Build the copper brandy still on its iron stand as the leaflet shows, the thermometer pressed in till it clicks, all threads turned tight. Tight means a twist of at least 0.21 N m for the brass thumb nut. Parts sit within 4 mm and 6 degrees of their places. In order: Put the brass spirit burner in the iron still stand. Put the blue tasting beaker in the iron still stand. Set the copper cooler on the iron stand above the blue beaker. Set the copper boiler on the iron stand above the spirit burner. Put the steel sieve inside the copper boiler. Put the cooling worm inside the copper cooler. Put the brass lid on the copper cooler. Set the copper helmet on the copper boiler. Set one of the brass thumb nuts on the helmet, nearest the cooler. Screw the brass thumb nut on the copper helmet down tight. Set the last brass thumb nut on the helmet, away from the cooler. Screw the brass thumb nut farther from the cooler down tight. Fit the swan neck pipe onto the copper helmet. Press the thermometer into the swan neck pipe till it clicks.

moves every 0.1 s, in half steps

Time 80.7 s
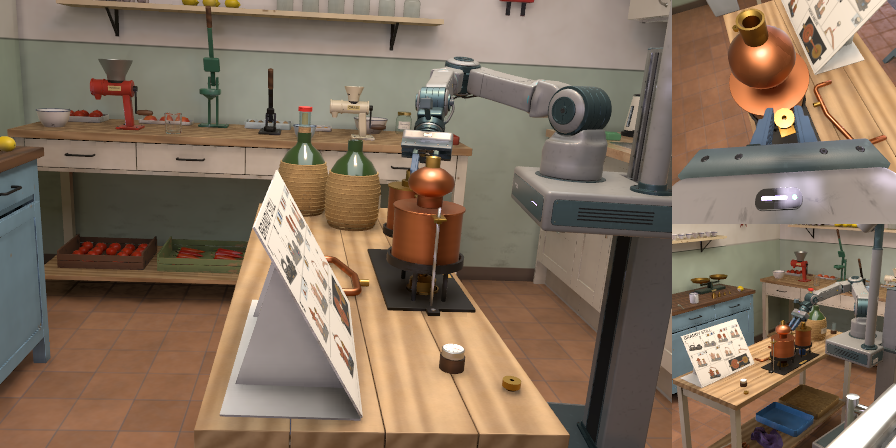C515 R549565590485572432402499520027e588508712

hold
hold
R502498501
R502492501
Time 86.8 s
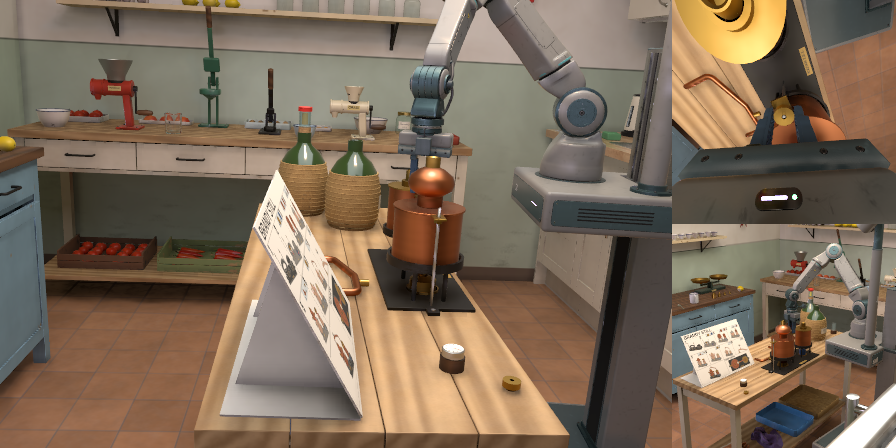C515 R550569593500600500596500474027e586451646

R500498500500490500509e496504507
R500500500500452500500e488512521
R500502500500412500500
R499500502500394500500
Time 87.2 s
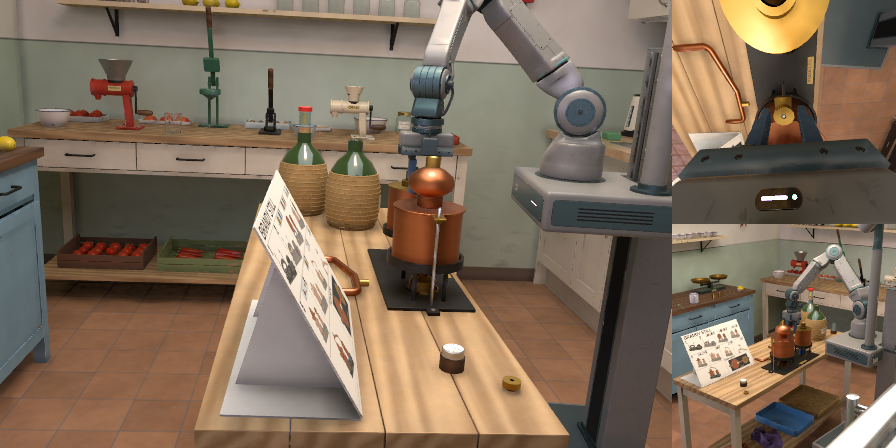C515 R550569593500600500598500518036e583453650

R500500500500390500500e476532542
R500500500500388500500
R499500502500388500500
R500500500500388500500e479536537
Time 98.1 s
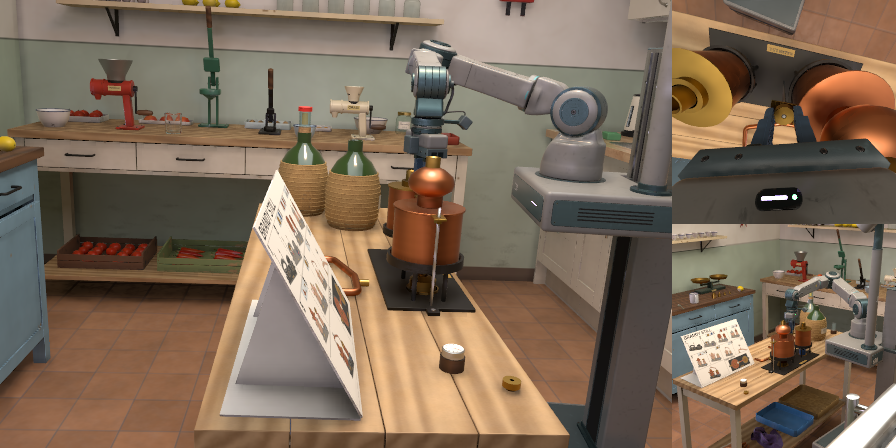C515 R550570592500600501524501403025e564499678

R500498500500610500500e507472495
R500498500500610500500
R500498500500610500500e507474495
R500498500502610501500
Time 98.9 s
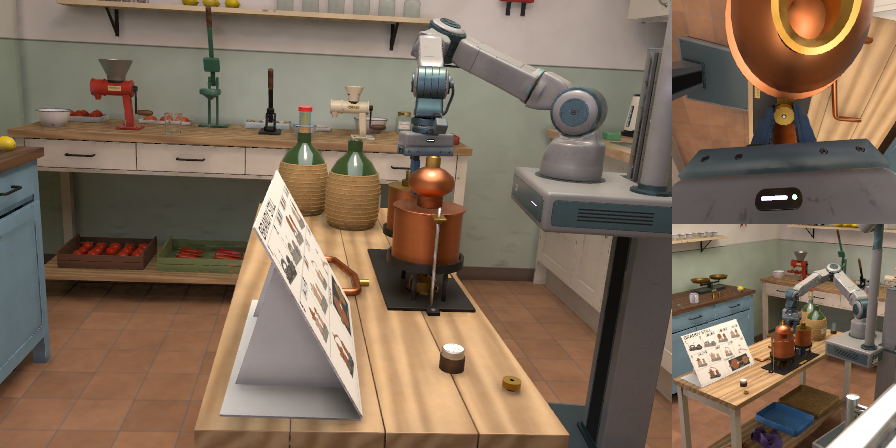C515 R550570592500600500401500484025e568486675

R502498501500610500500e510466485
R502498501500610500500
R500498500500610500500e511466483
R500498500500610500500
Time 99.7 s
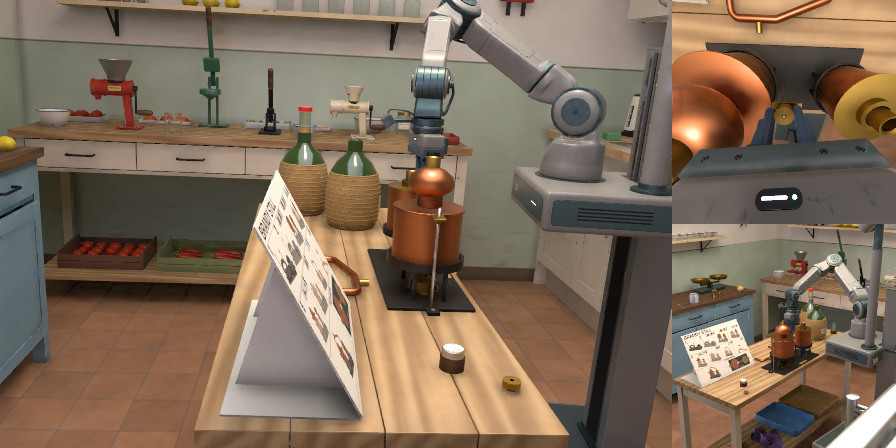C515 R550570593500600500492500600025e573470667

R500498500500610500500e519462474
R500498500502610501500
R500498500502610501500
R500498500502610501500e522466467
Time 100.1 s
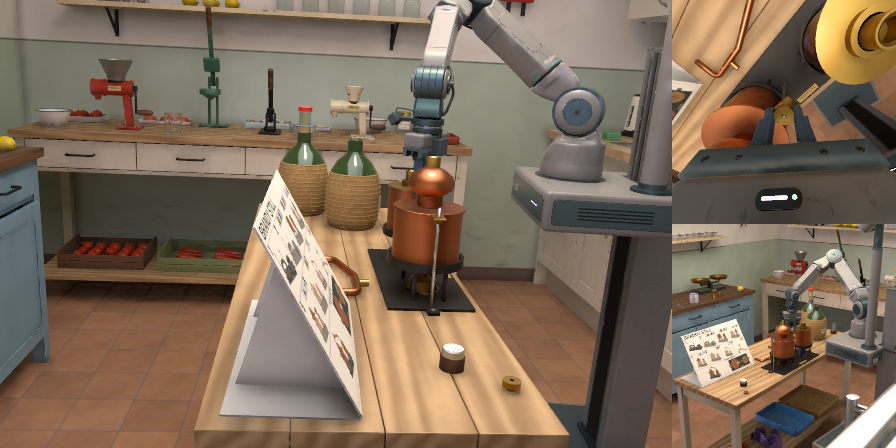C515 R550569593500600500568500573025e578462660

R500498500500610500500
R500500500500610500500
R500500500502610501500
R499500502502602501500
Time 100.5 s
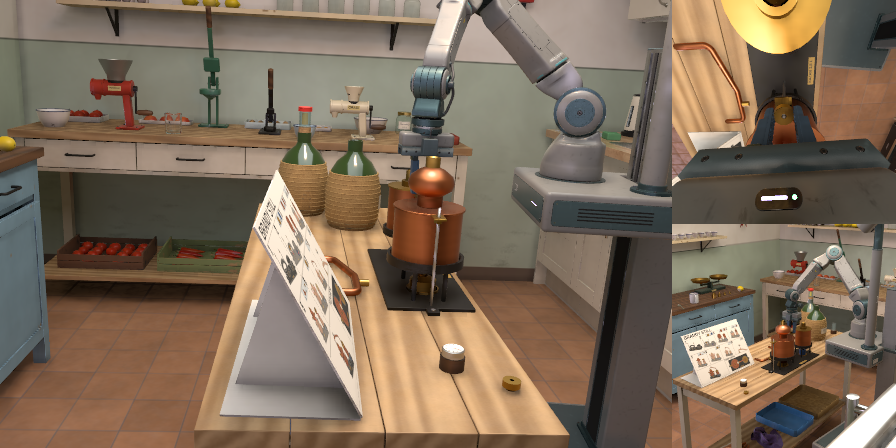C515 R550569593499600501600501500025e583455652

R499500502500564500500e510486482
hold
R499498502500504500500
hold
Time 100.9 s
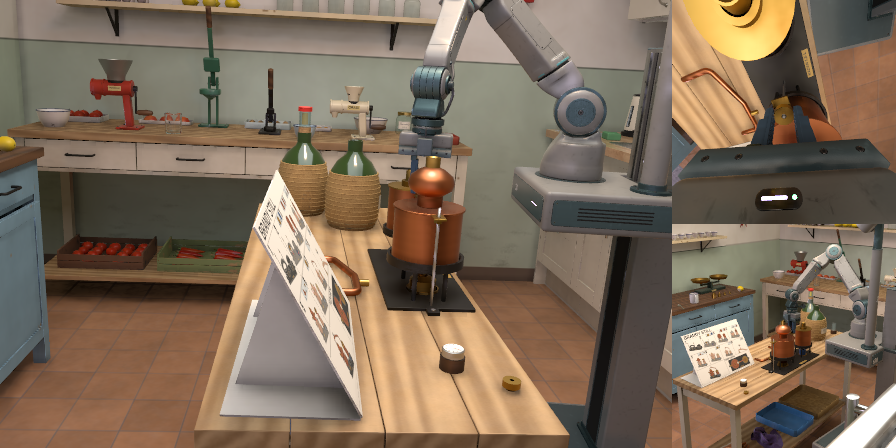C515 R550569593499600501598501480025e584453649

hold
R500498500500498500511
R500498500500490500500
R500498500500452500500
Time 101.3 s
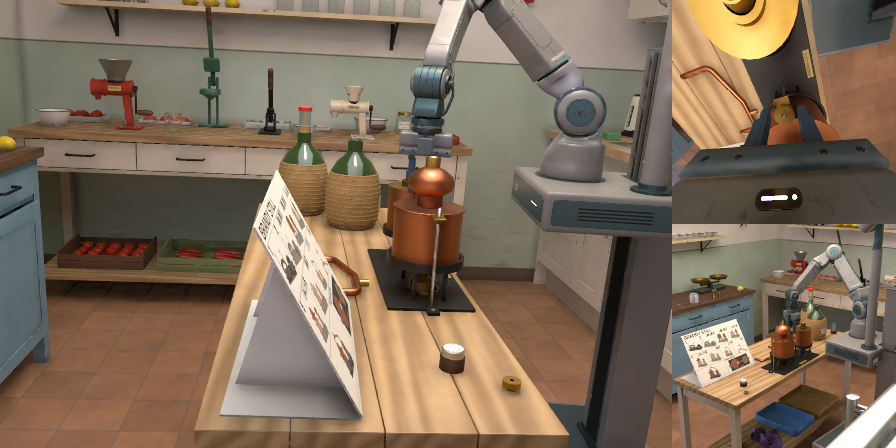C515 R550569593499600501599501488036e584453649

R499500502500410500500
R499500502500390500500e476534542
R502500501500388500500
R503500500500388500500
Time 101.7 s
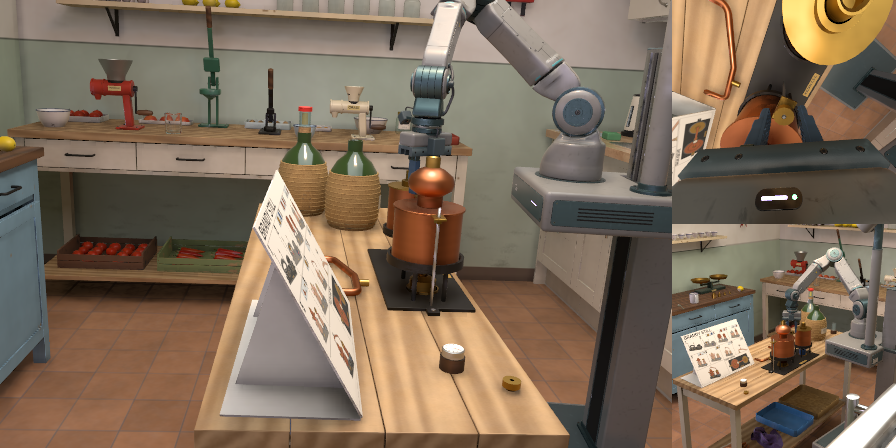C515 R550569593499600501578500563036e580459657

R501500498500388500500
R500500500500388500500e475542536
R499500502500388500500
R500500500500388500500
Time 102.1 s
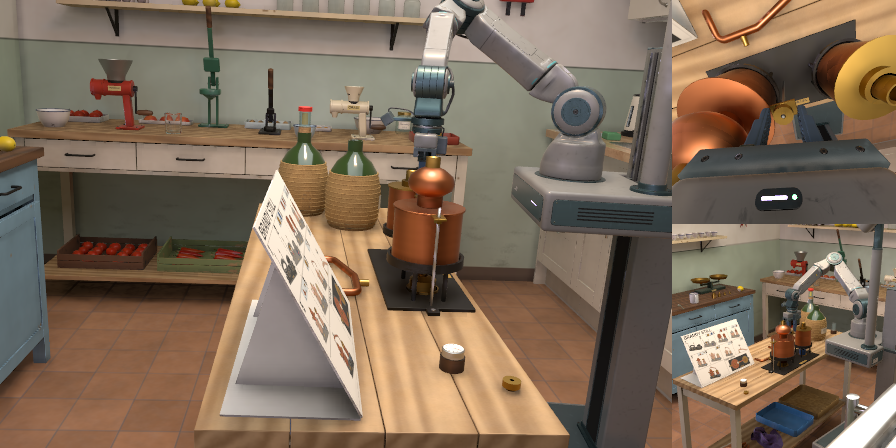C515 R550569593500600501504499600036e575467665

R501500498500388500500e481542526
R501500498500388500500
R499500502500388500500
R502500501500388500500e484540523
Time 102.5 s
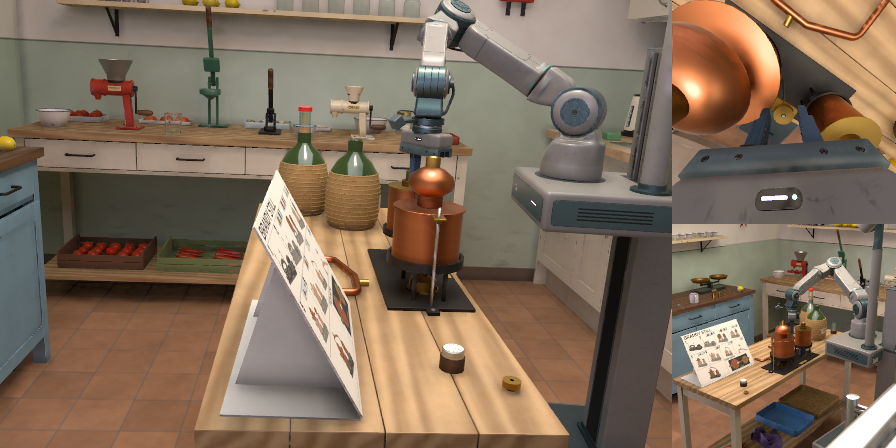C515 R550569593500600501428499570036e571475670

R500500500500388500500
R499500502500388500500e486540517
R500500500500388500500
R501500498500386500500e489538514
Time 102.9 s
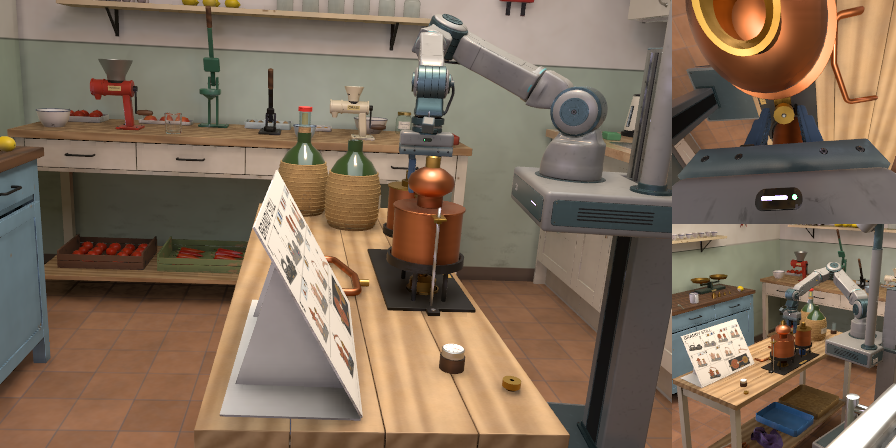C515 R550569593500600500400500493036e568484674

R500500500500386500500
R500500500500388500500e490536512
R500500500500388500500
R500500500500388500500e491534508
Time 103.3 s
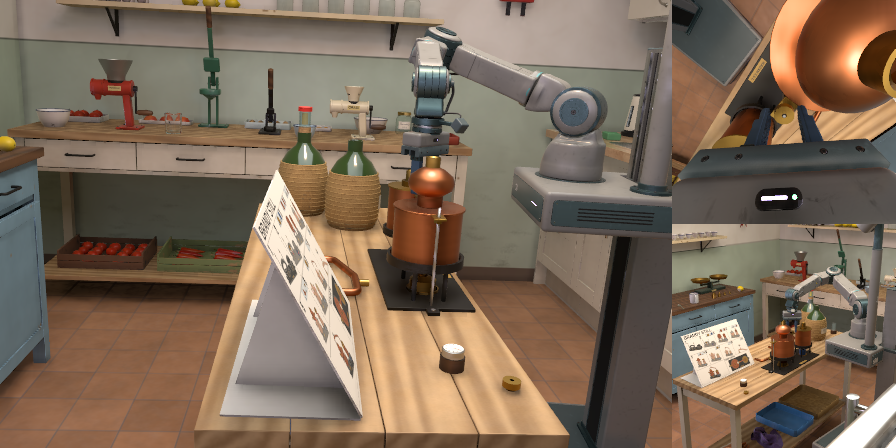C515 R550569593500600500440500420036e566491677

R500500500500388500500
R500500500500388500500e492530504
R500500500500386500500
R500500500500386500500e493528505
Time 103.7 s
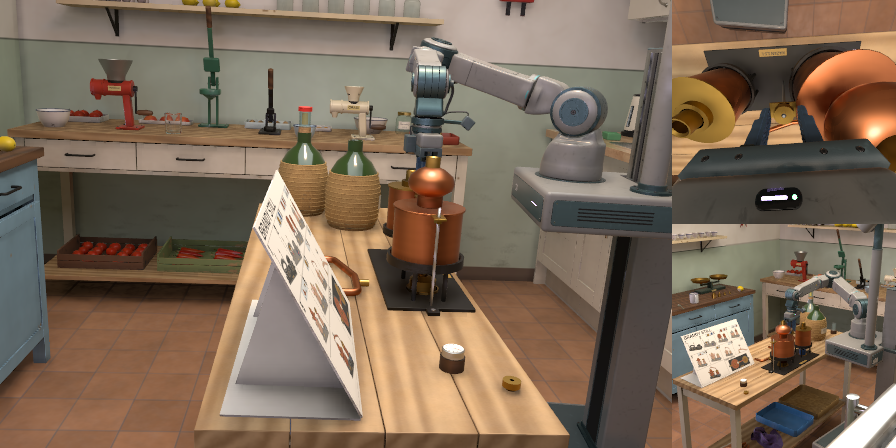C515 R550569592500600500520500402036e564498678

R499500502502394501500
R500500500500434500500e496518502
hold
hold
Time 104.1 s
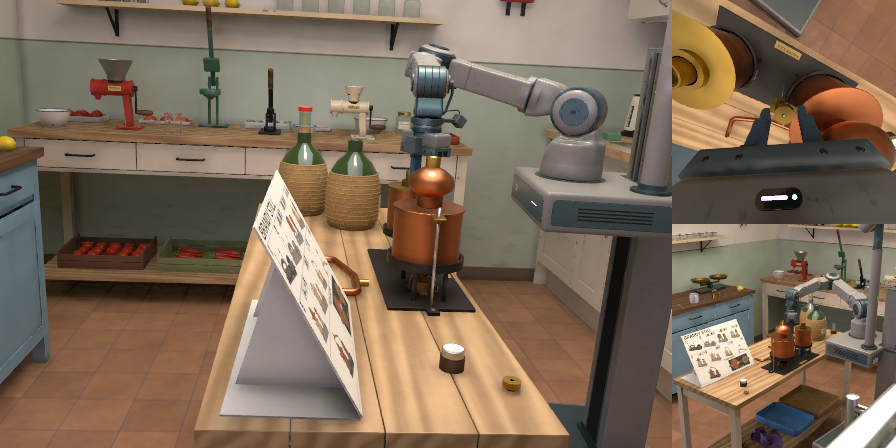C515 R550569592500600500557500417036e564502679

R500500500502500501500
R500500500502500501485
hold
R500500500500508500500
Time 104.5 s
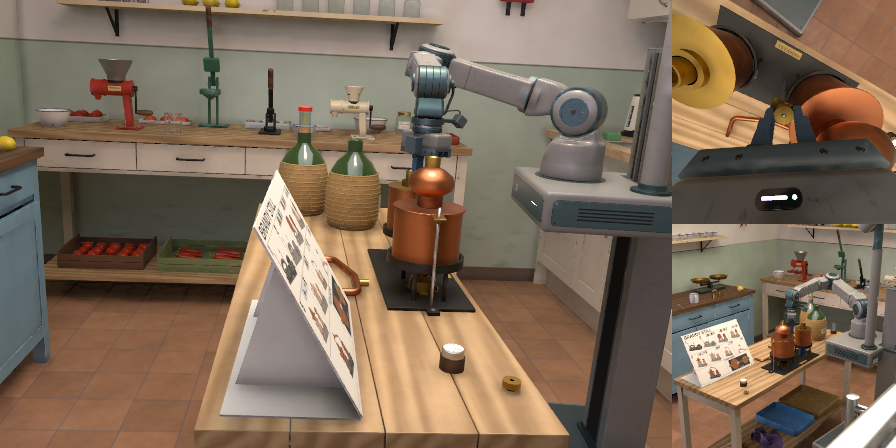C515 R550569592500600501556501417025e564501678

R500500500500548500500
R500500500500590500500e504482498
R500500500500608500500
R502500501500612500500e507472495
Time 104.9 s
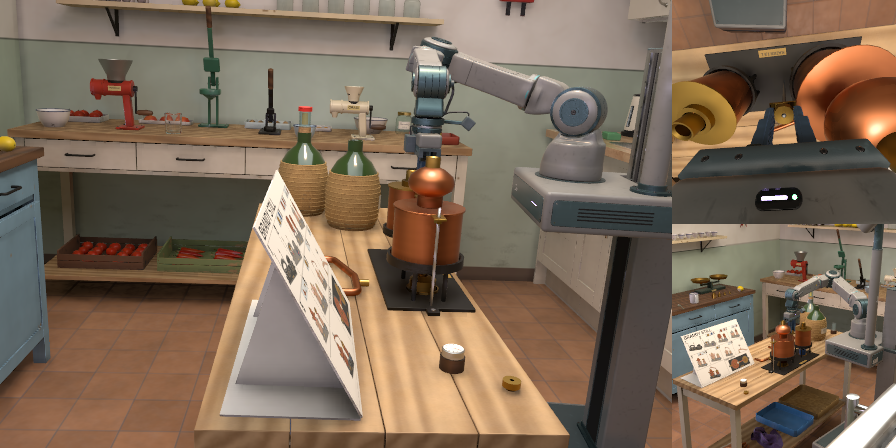C515 R550569592500600501494501400025e564497678

R502500501500614500500
R502500501500614500500e507474495
R502500501500612500500
R500500500500612500500e508470494
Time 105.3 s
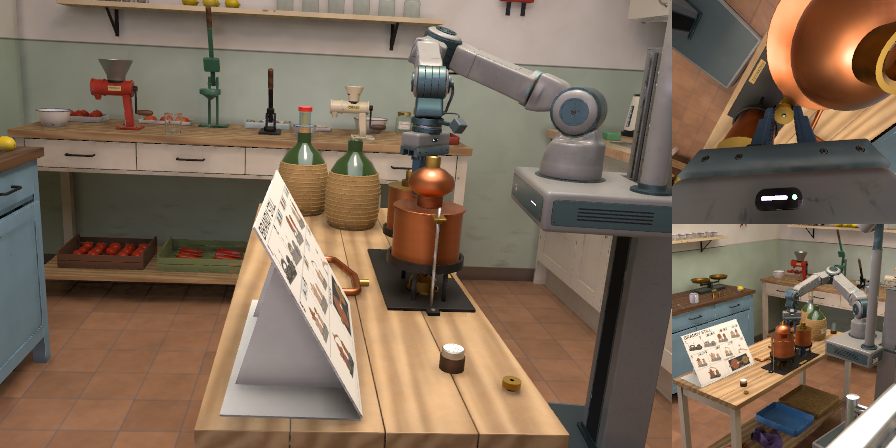C515 R550569593500600501421501438025e566491676

R500500500500612500500
R500500500500612500500e510468490
R500500500500614500500
R500500500500614500500e511464486
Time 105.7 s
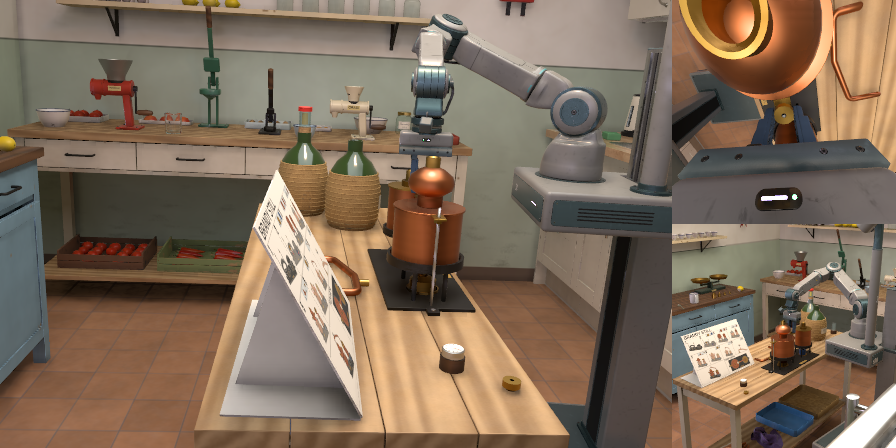C515 R550569593500600500402500518025e568484674

R500500500502612501500
R500500500502612501500e512464482
R500500500500614500500
R500500500500614500500
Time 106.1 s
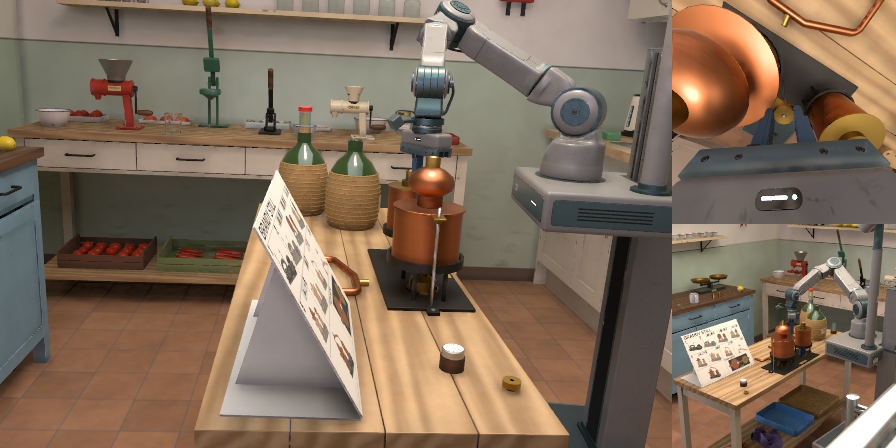C515 R550569593500600500449500586025e571476670

R500500500500612500500e516462477
R500500500502612501500
R500500500502612501500
R500500500500612500500e519464471
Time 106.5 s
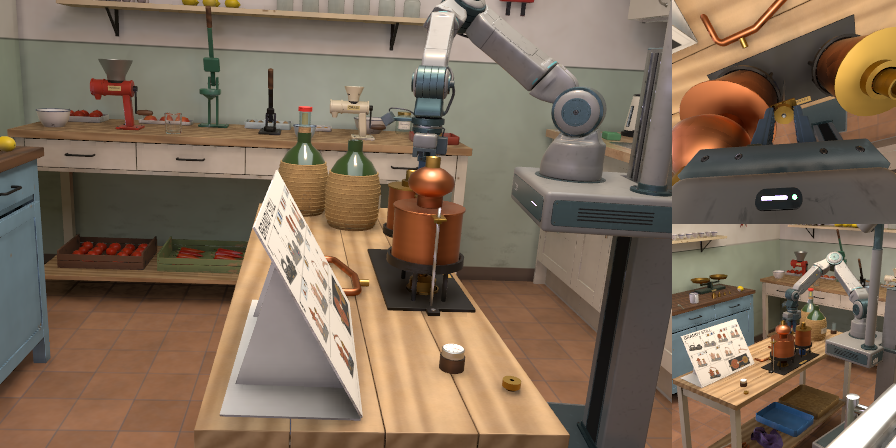C515 R550569593499600500530500595025e575467664

R500500500501612498500
R500500500501614498500
R500500500500614500500e522464464
R500500500502612501500
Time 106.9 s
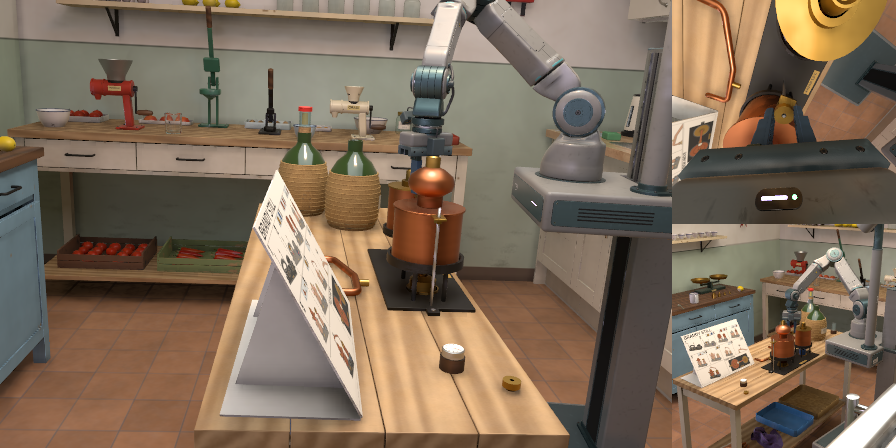C515 R550569593500600500591500540025e580459657

R502500501503612500500
R502500501500604500500e519474464
R500500500500566500500
hold
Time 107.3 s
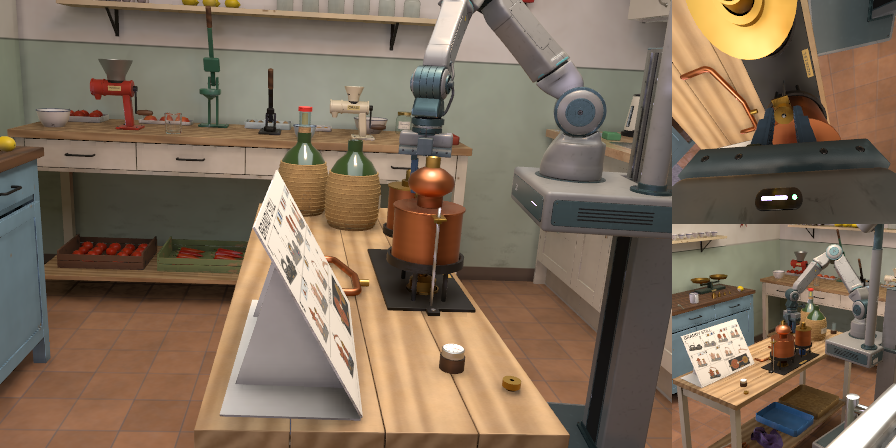C515 R550569593499600500598501481025e583453650

hold
hold
R500500503500500500511
R500502503501492498500
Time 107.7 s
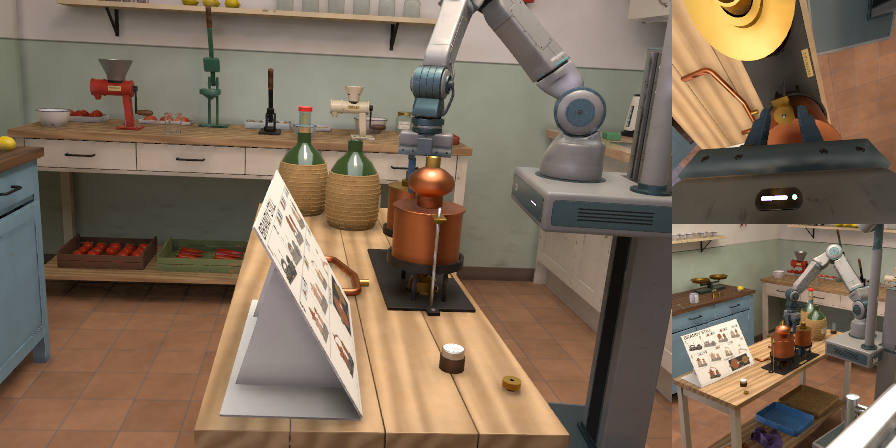C515 R550569593499600500598501481036e584453650

R500502500501454498500
R498500499500412500500
R500498500500390500500e478532542
R502498501500386500500
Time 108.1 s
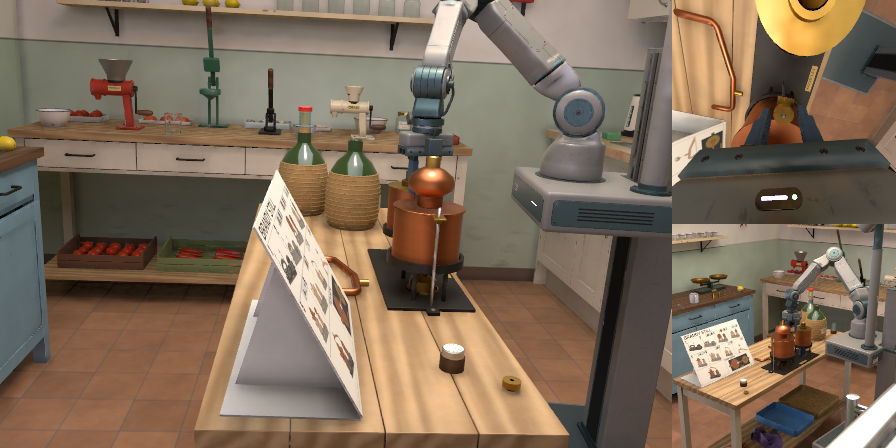C515 R550569593500600501589500545036e580458655

R500500500500388500500
R500500500500388500500
R500500500498388499500e477540538
R499500502498388499500
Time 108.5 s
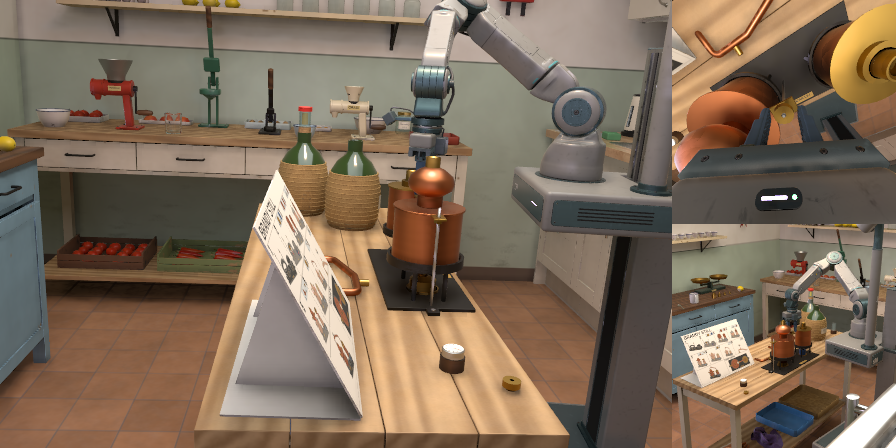C515 R550569593500600501526499597036e576466663

R500500500500388500500e479542532
R501500498500388500500
R500500500500388500500
R499500502500388500500e485540524
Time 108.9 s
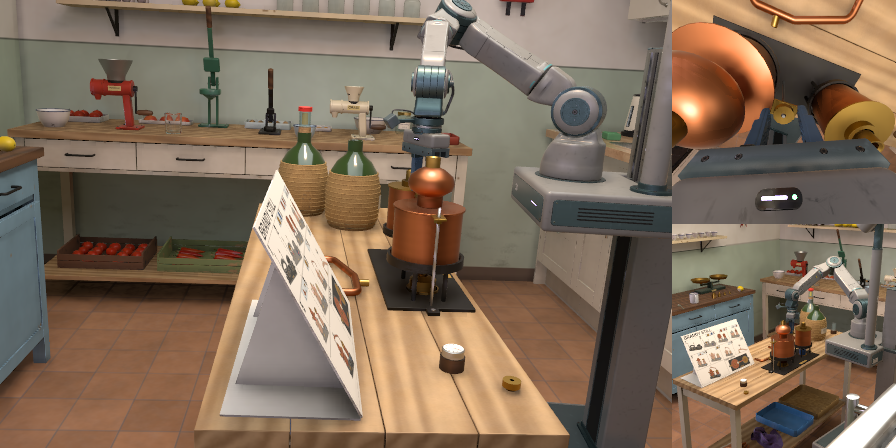C515 R550569593500600501445499583036e572474669

R502500501500388500500
R501500498500388500500
R501500498500386500500e486540520
R500500500500386500500
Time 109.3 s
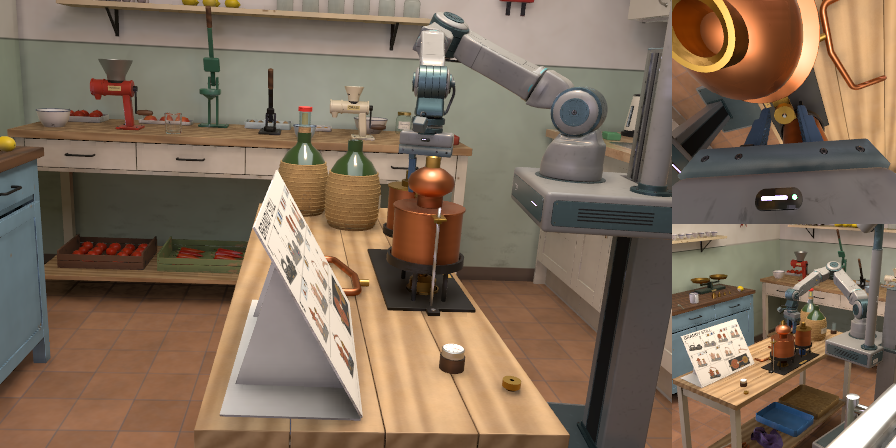C515 R550569592500600501401499513036e569483673

R499500502498388499500
R500500500500388500500e489536514
R500502500500388500500
R500500500500388500500e491534508
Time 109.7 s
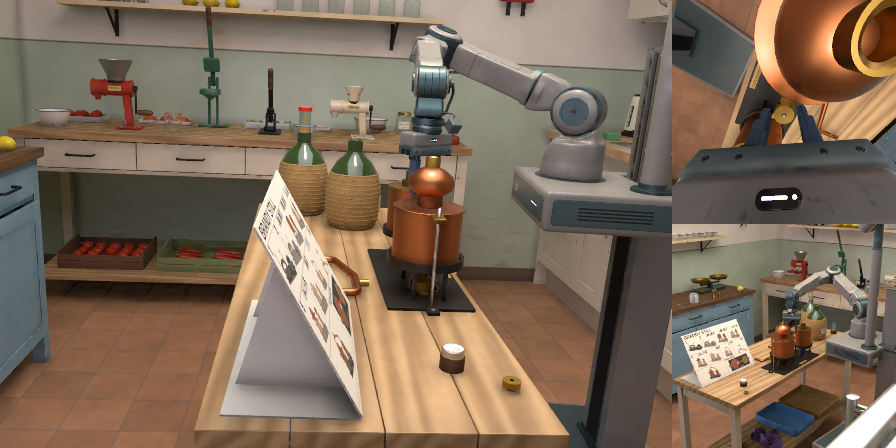C515 R550569593500600500424500435036e566490676

R500500500500388500500
R500500500500386500500e492532506
R500500500500386500500
R500500500500388500500e492530504
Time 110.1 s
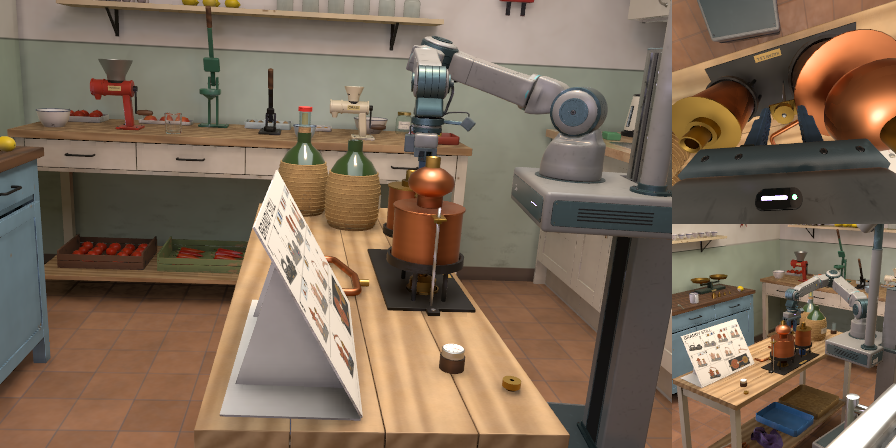C515 R550569592500600500499500400036e565497678

R500500500502388501500
R500500500502396501500e493526502
R500500500500434500500
R500500500501476498500
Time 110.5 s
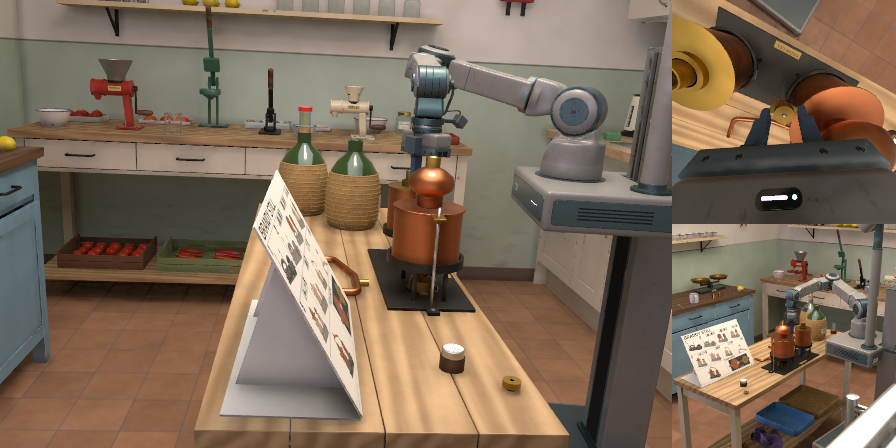C515 R550569592500600500556500417036e563502679

hold
R500500500
R500500503500500500464
R502500501499502502500
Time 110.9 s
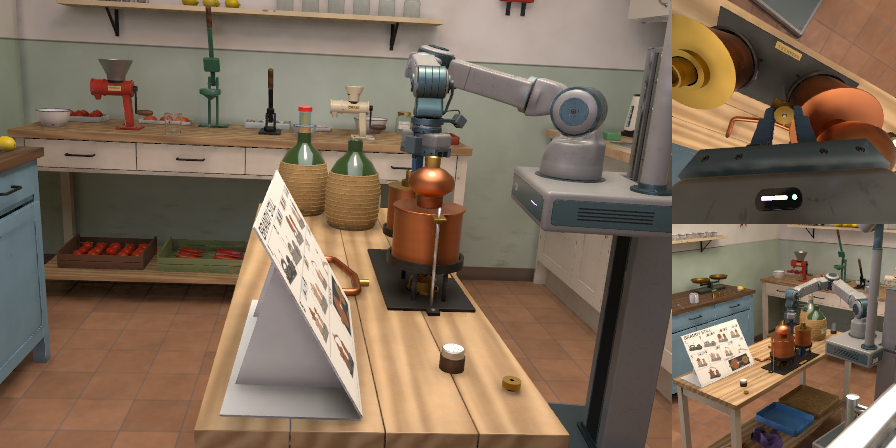C515 R550569592500600501556501417025e563502679

R500502500499510502500
R500500500500548500500
R500500500500588500500e504482498
R500500500500608500500
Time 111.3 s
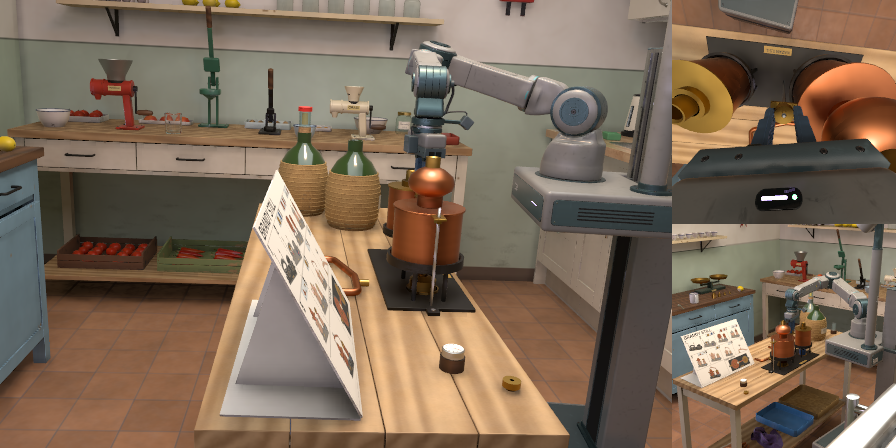C515 R550569592500600501515501401025e564500678

R500500500500612500500e507472495
R500500500500614500500
R500500500500614500500e507472495
R500500500500612500500
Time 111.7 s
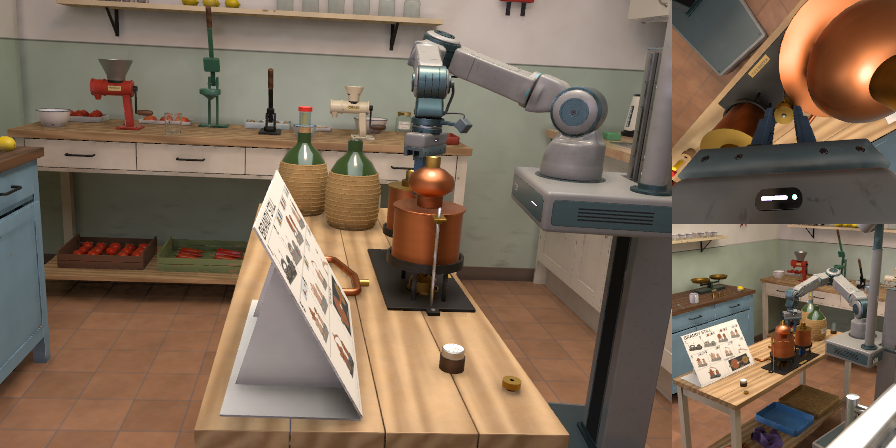C515 R550569592500600501435500424025e565493677

R500500500500612500500e508470494
R502500501500614500500
R502500501500614500500e510468490
R502500501500612500500
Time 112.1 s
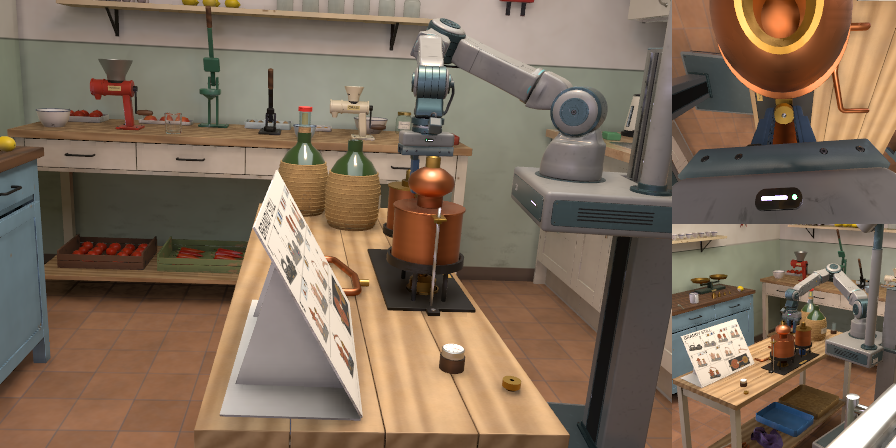C515 R550569592500600501400500498025e567486675

R502500501500612500500e511466486
R502500501500614500500
R502500501500614500500e513464485
R502500501500614500500
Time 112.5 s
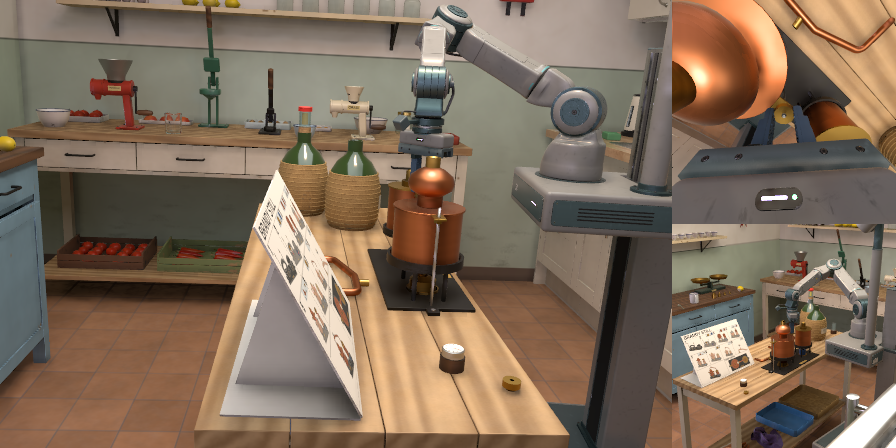C515 R550569593500600500432500574025e570479672

R500500500500612500500
R500500500500612500500e516462477
R500500500500614500500
R500500500500614500500e517462473
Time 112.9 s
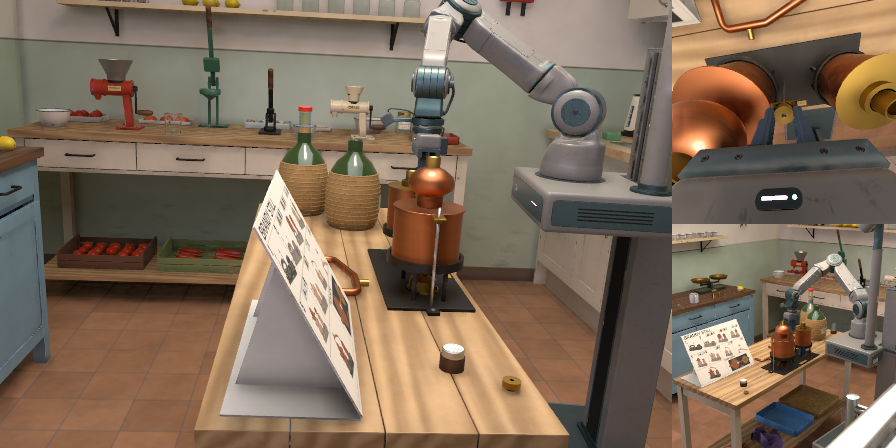C515 R550569593500600500511500599025e574470666

R500500500500606500500
R500500500500566500500
hold
hold
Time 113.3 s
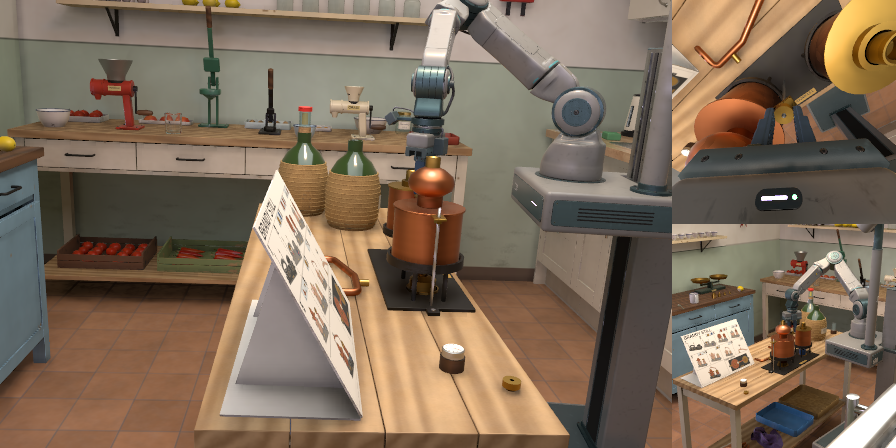C515 R550569593500600500549500587025e576465663

R500500500500500500500
R500500500500502500500
R500500500500512500500
R500500500501524498500
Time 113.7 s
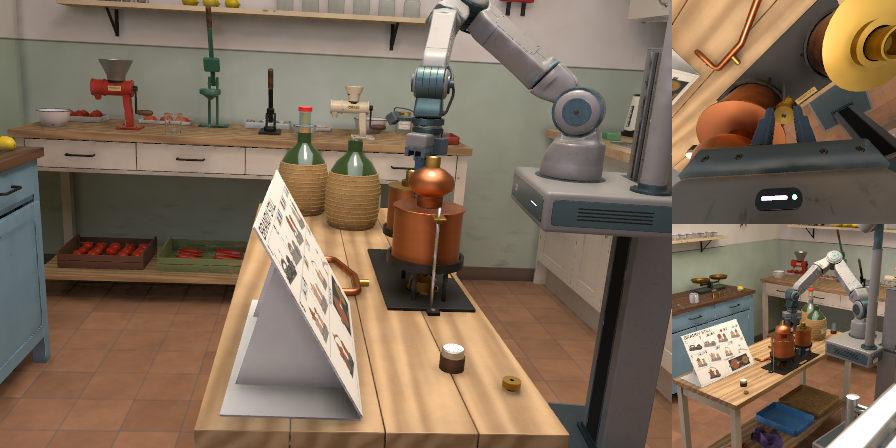C515 R550569593500600500554500584025e576464662

R500500500501528498500
R500500500500528500500e504494495
R500500500500530500500
R500500500500530500500
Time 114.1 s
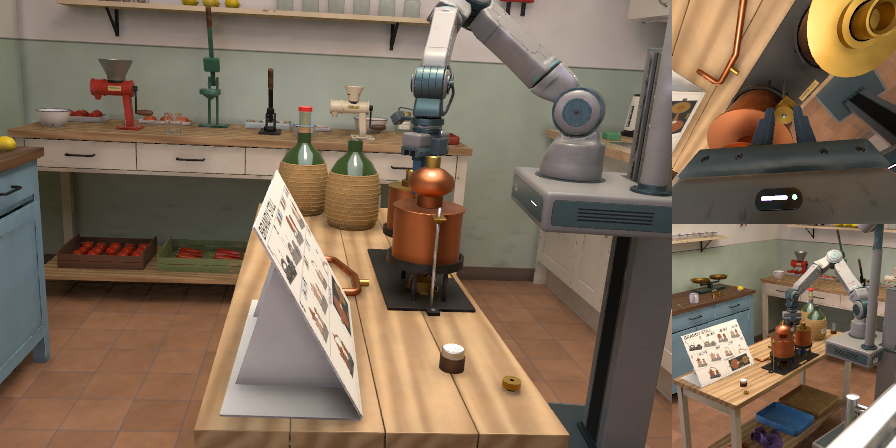C515 R550569593500600500570500571025e577463661

R500500500500492500500
hold
hold
hold
hold
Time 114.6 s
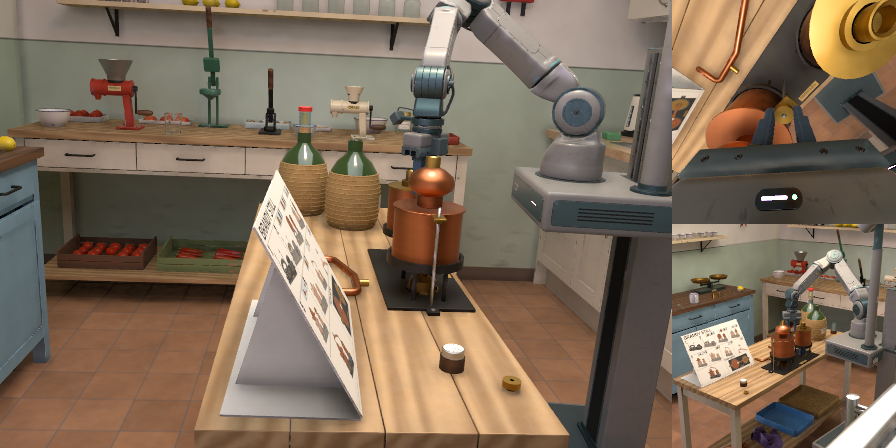C515 R550569593500600500566500575025e577463661

R500500500500508500500
R499500502500518500500
hold
hold
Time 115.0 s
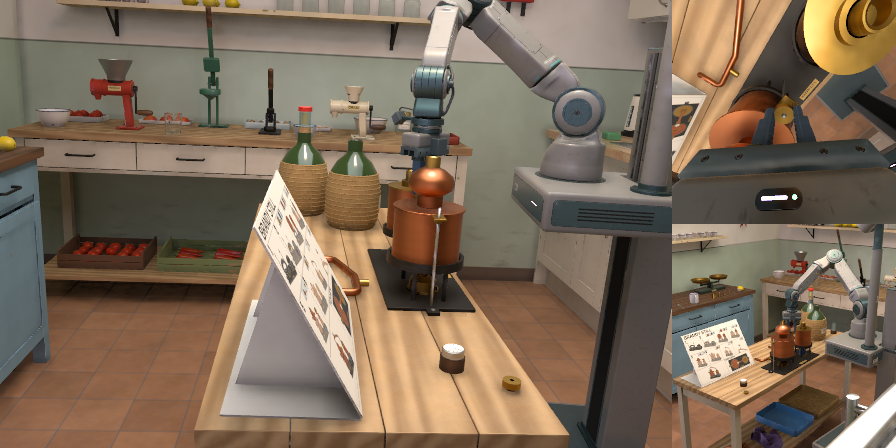C515 R550569593500600500571500570025e578462660

R500500500500504500500
hold
hold
R500500500500512500500
